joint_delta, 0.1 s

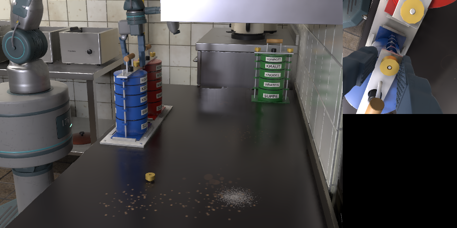R joints 10 11 114 0 51 78, 487 -80 238, 6 -1 -100, 100 4 6, 33. Torso joints 19. Base. Camera 770 -1426 505, -12 94 -32, 99 13 0

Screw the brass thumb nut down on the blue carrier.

R506501499530511173500 B500500500
